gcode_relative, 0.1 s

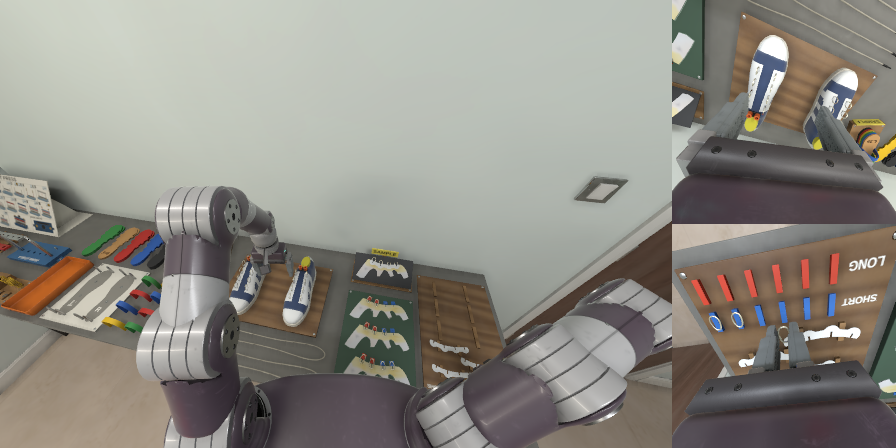R 182 -438 53, 0 0 -100, 15 99 0, 17. L 454 213 251, 0 0 -100, 0 100 0, 94. Base. Camera 23 0 886, 72 2 -69, 2 -100 0

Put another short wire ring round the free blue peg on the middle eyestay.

T1 G91 G1 X13.5 Y18.7 Z0.6 A-0.2 B0.2 C1.3 S14.8
